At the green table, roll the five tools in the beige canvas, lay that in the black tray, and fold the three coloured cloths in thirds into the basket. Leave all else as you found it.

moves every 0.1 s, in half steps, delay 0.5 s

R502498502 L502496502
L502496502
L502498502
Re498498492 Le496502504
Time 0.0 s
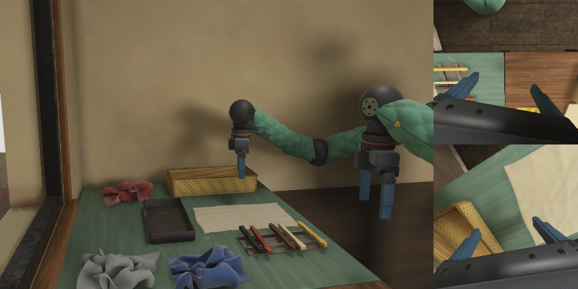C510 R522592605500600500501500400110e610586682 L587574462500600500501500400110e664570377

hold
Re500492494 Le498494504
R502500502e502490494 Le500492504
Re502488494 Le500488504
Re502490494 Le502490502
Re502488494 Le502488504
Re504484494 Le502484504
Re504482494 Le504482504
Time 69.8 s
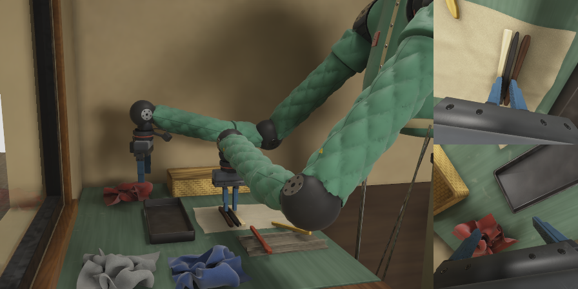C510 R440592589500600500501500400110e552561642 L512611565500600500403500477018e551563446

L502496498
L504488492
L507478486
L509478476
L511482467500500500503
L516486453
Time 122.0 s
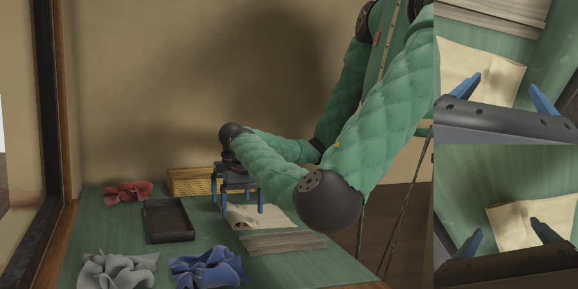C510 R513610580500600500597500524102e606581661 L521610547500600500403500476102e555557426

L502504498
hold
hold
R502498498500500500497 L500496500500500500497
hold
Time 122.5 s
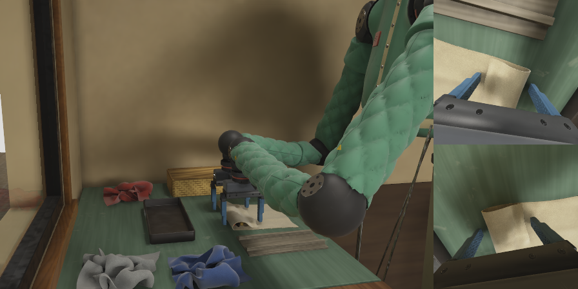C510 R513616580500600500597500524102e607581661 L521616547500600500403500476102e556559426

hold
R500498500502500500497 L502498498500500500497
hold
R502496498500500500497 L502498498500500500497
R502496498
R502498498500500500497 L502498498500500500497
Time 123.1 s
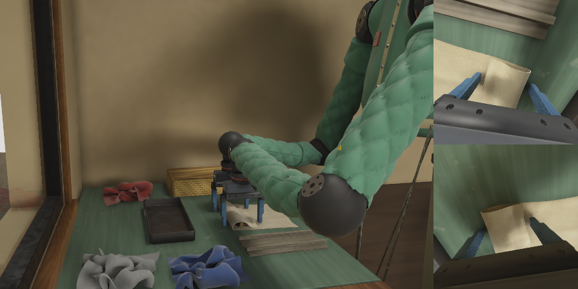C510 R513616580500600500597500524099e607581661 L521616547501600500403501476099e556559426

hold
R502496500500500500497 L502496500500500500497
L502496500
R502498500500500500497 L502498500500500500497
L502498498
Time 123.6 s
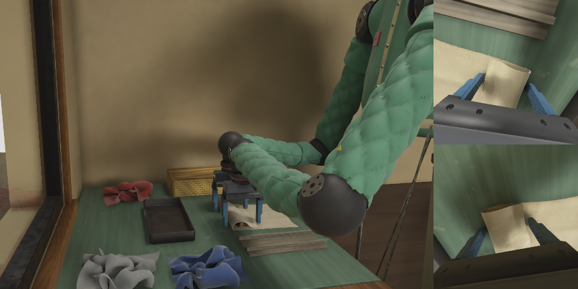C510 R513616580500600500597500524090e607581661 L521616547501600500403501476090e557559426

R502498498500500500497 L502498498500500500497
R500496498
R500496498500500502497 L500498500500500502497
hold
R502498500500500500497 L502496500500500500497
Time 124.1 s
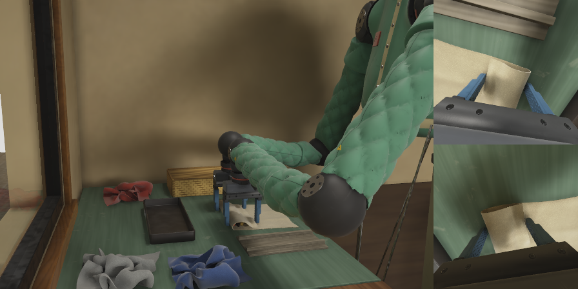C510 R513616580500600500597500524084e607581661 L521616547501600500403501476084e556559427

hold
R502498498500500500497 L502498498502500500497
L502498498
L502498498500500500500
R502496500
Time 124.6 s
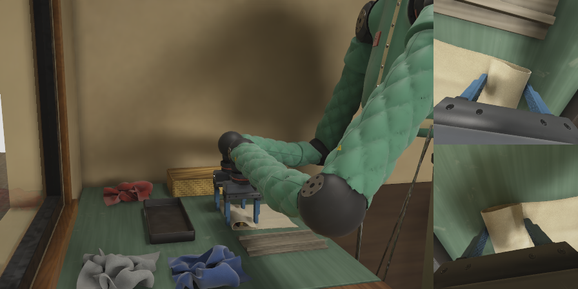C510 R513616580499600500597500524075e607581661 L521616547500600500403500476075e556559427

R502496500500500500497 L502498500500500500497
hold
R502498498500500500497 L502496498500500500497
hold
R500498500502500500497 L502498498500500500497
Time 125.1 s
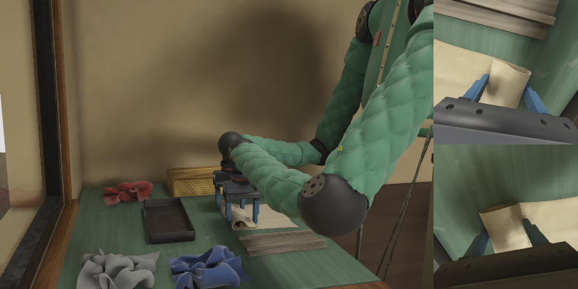C510 R513616580500600500597500524072e607581661 L521616547501600500403501476072e557559426

L502498500
R502496500500500500497 L502498500500500500497
hold
hold
R502498498
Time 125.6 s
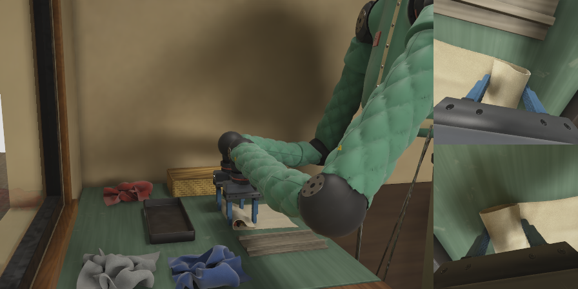C510 R513616580500600500597500524063e607581661 L521616547501600500403501476063e557559426

R502498498500500500497 L500498498500500500497
hold
R500498500500500500497 L502496498500500502497
L502496500
R502496498500500500497 L502498500500500500497
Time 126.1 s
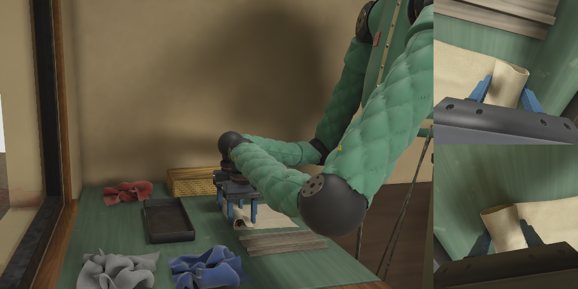C510 R513616580500600500597500524060e607581661 L521616547501600500403501476060e557559426

hold
hold
hold
R502498500500500502497 L502498498500500500497
hold
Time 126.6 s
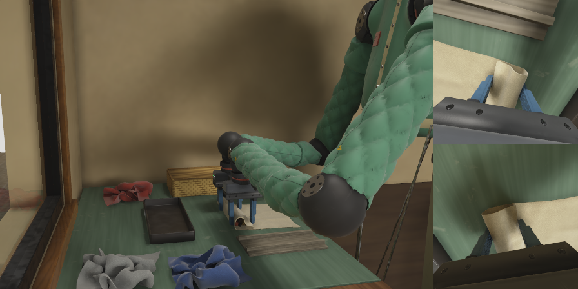C510 R513616580500600500597500524051e607581661 L521616547500600500403500476051e556559426

R502498500500500500497 L502496498500500500497
hold
hold
hold
R502496498502500500497 L502498500500500500497
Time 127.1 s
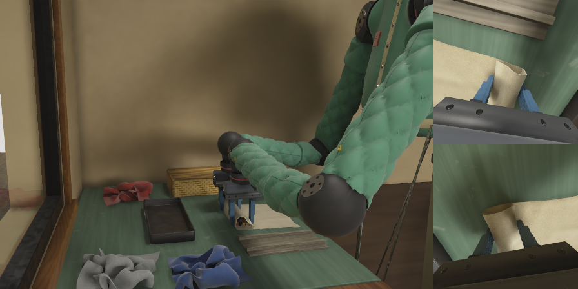C510 R513616580500600500597500524048e607581661 L521616547501600500403501476048e556559426

Re496506490 L502498500
hold
hold
hold
hold
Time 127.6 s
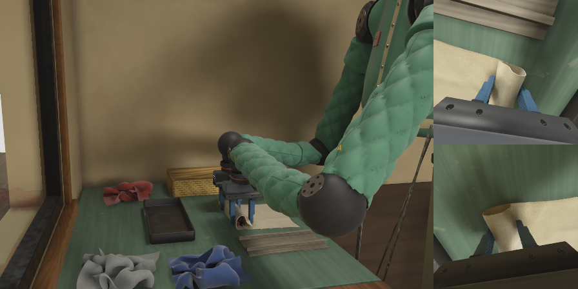C510 R513616580500600500597500524042e607581661 L521616547501600500403501476043e556559426

hold
hold
hold
hold
L502496500
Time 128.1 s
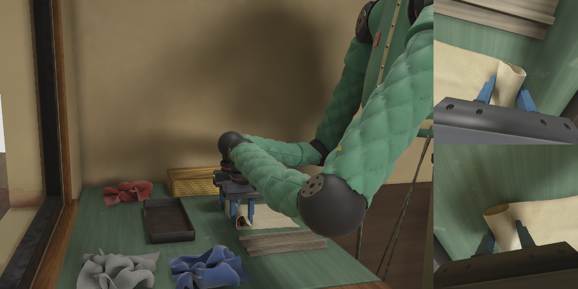C510 R513616580500600501597500524042e607582660 L521616547501600500403501476043e556559426

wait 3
R498498498 L498498498
R494498496 L494498498
R492498496 L492498496502500502500
R492496498498500502500 L494498496
R492496498 L494498496
R494496496 L494496498
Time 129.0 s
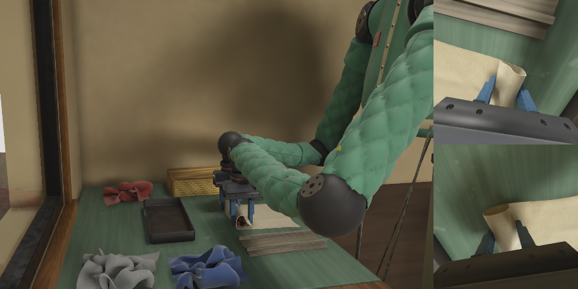C510 R513616580500600501597500524042e607582660 L521616547501600500403501476043e556559427

R494498496 L492496498
R492498496 L492498496
R492498496 L494498496
R494496496 L494498496
R494498498 L494498496
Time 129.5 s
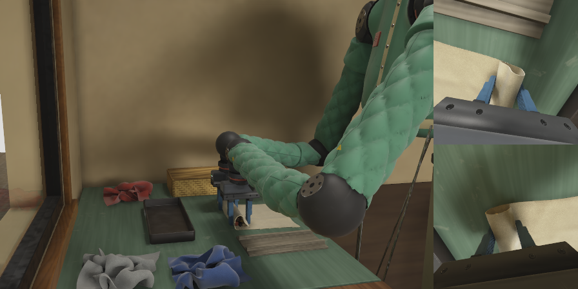C510 R510616579499600500597501524042e605582660 L519616546500600501403500476043e556558426

R494498498 L494498498500500502500
L496498498
R500496498
hold
hold
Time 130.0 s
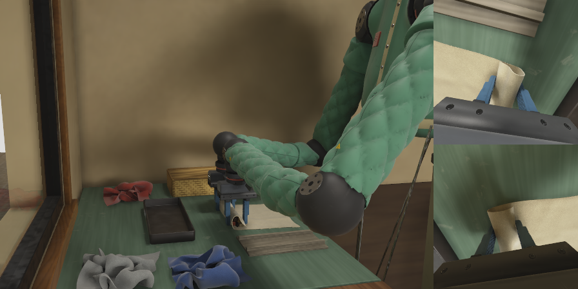C510 R508616579499600500597501524042e604582659 L516616546500600501403500476043e555558426

hold
hold
hold
R500496500500500500511 L502496500498500500510
R500496500500502498516 L502496500498500500515
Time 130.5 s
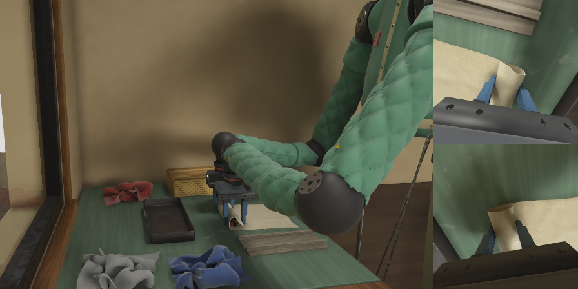C510 R507616579499600500597501524042e603582658 L515616546500600501403500476043e555558426

R500494498 L500496500
R500492498500500500500 L500494498500500498504
R502486498 L502486498
R502480500 L502480498
R502470500 L502470498e488488499
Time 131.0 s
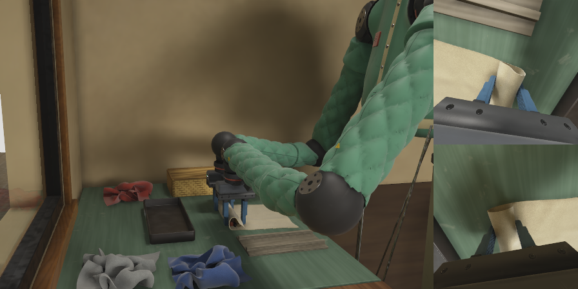C510 R507616579500600500597500524056e603582658 L515616546500600500403500476045e555558427

R502466500500500500503 L502466498e486486499
R502476498 L500474500
R502490498
hold
hold
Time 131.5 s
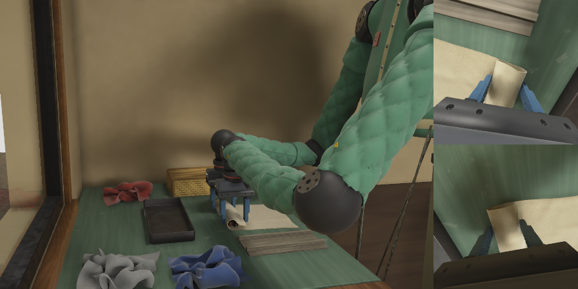C510 R507613579500600500597500524058e602582658 L515613546501600500403500476059e554556426

hold
hold
R506484500500500500497 L506484500500500502500
R508472500 L508472500500500502497
R512470501 L512470499
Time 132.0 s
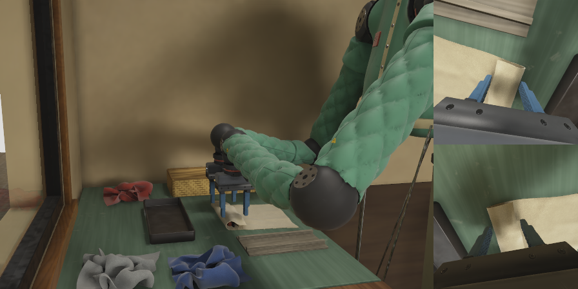C510 R507609579500600500597500524061e601581658 L515609546501600500403500476059e553555426

R518478503502500500497e489486519 L516476501
R528482507e488476539 L526482505502500500497
R538486508500500500497e492470552 L536488508
R553490512e514480545 L553492512500500500497
R563492515500500500497 L561492515
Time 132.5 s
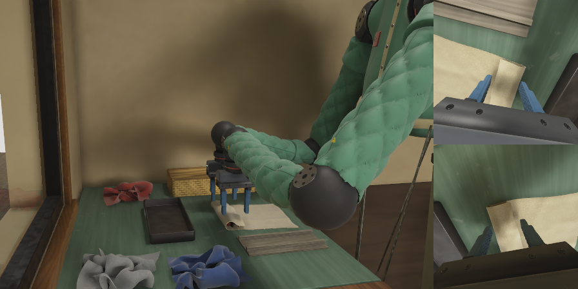C510 R508606579500600499597500524058e601581659 L516606546500600500403500476059e552554425

R567494513 L563494513500500500497
R567496513500500500497 L563496513
R563498511 L559498511500500500497
R559502513500500500497 L555502512
R557506513 L552506510500500500497
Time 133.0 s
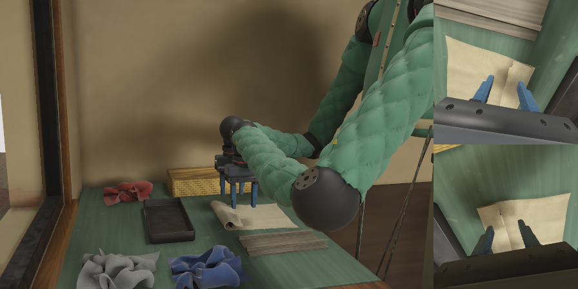C510 R517603581500600500597500524049e604575671 L525603548500600500403500476050e554557426

R559508513500500498497e545492520 L555510512
R555510512e543494516 L552510510500500500497
R550512510500500500497 L546510510
R538514508 L536514506500500500497
R530514505502500500497 L528516505
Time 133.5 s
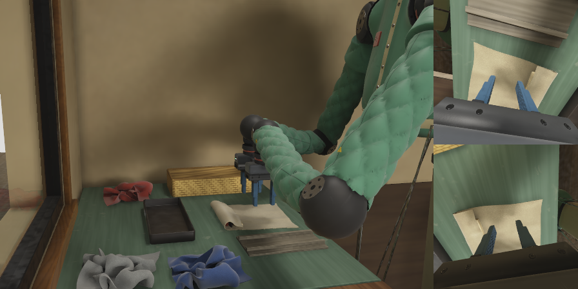C510 R533603585499600500597501524043e616573679 L540603552499600500403500476041e558562428

R520516501 L516516501
R512516501500500500500 L510516502
R508520502 L508520500
R508522500 L508522500
R508522500 L506524500
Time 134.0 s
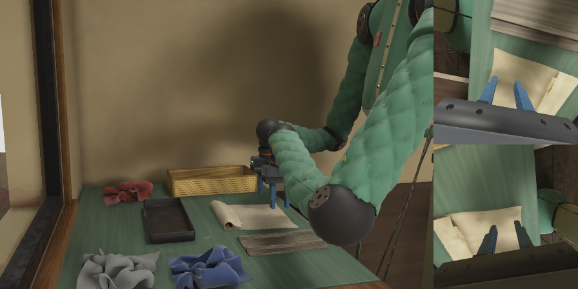C510 R545607588500600500597500524034e626571683 L552607555499600500403499476035e563566430

R506522500 L504522500
R502514498 L502514498
hold
hold
hold
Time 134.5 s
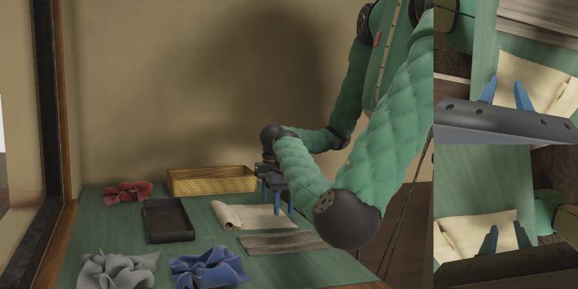C510 R548612589500600500597500524034e629570684 L554612555500600500403500476035e565567431

R502500500 L500502500
R500506500 L498508498
R500508500 L498512498500500498500
R500500498 L500508498
L500506498500500500497
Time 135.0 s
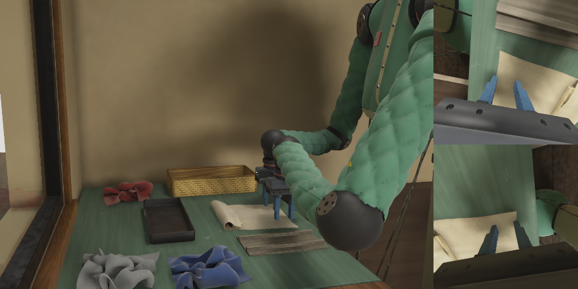C510 R548615589500600500597500524034e629570684 L554615555499600500403500476035e565568430

R500498498 L500504498
R502502498
L500502498
R502500498
hold
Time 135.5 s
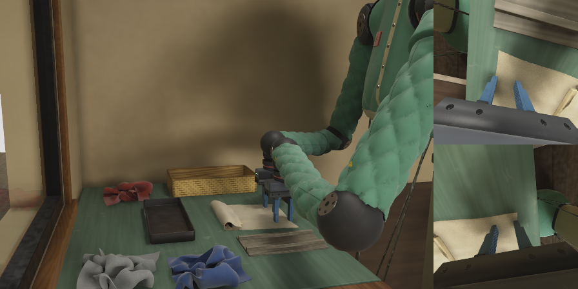C510 R548616589500600500597500524034e630570684 L553617555500600500403500476036e566568430

R502500498500500500494 L502502498500500502495
hold
hold
hold
R500502500500500500495 L502502498500500500495
hold
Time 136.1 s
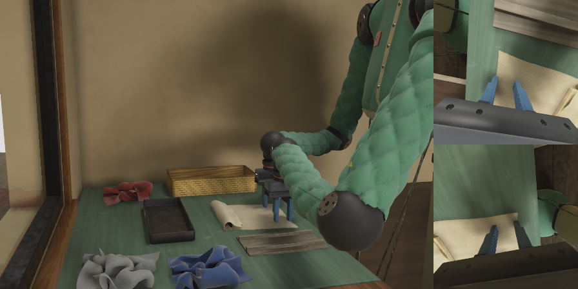C510 R548617589500600500597500524030e629570684 L553617555500600500403500476028e566568431

hold
R502500498
R502502498500500502495 L502504498500500500495
hold
L502502498
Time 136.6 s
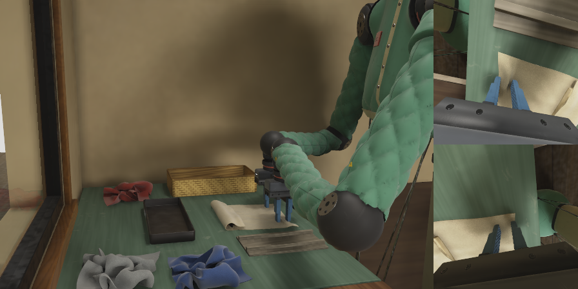C510 R548617589501600500597500524023e629570684 L553617555500600500403500476023e566568431

hold
R502500500500500500495 L500502498500500502495
hold
hold
R500502498
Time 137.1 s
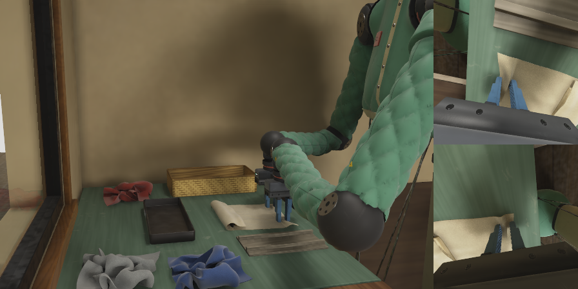C510 R548617589500600500597500524018e629570684 L553617555501600500403501475018e566568431

R500502498500500500496 L502502496500500500496
hold
hold
R502500500 L502504498
R502502500502500500497 L502504498498502500497
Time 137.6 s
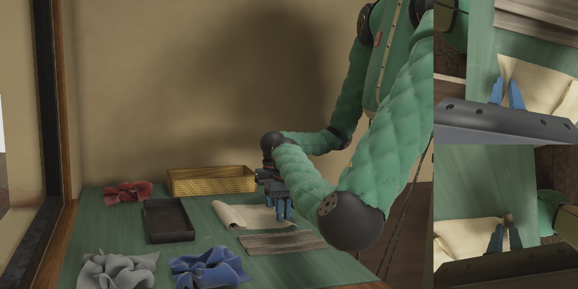C510 R548617589500600500597500524014e629570684 L553617555500600500403500475013e566568430

L502502498
R502502500500500500504
hold
R502500498500500502495
hold
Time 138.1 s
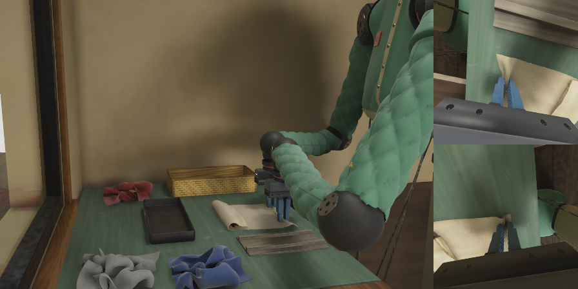C510 R548617589500600500597500524004e629570684 L553617555500600500403500476007e566568431

R502502500
hold
hold
L502504496
hold
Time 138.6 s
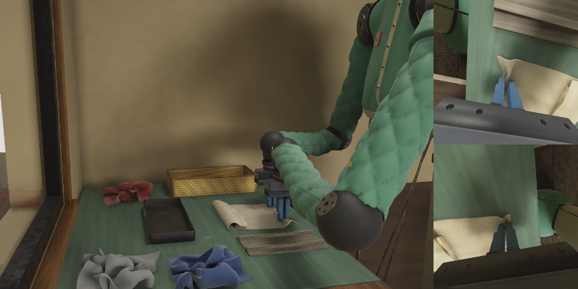C510 R548617589500600500597500524002e629570684 L553617555500600500403500476007e565568431

hold
hold
L502502498
hold
hold
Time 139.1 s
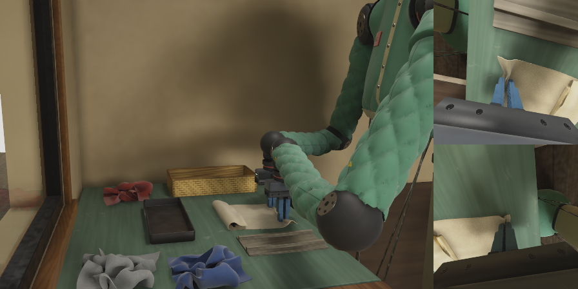C510 R548617589500600500597500524002e629570684 L553617555500600500403500476007e565568431

hold
hold
L502504496
R502500500
hold
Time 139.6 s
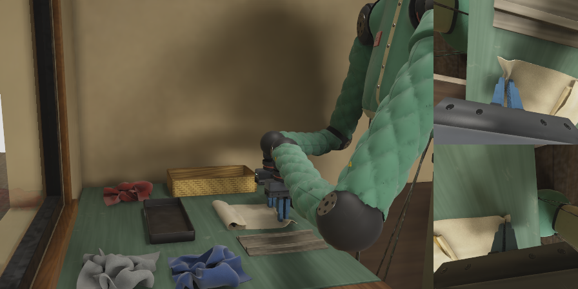C510 R548617589500600500597500524002e629570684 L553617555500600500403500476007e565568431

R502502500 L502502496
hold
hold
hold
L502504498
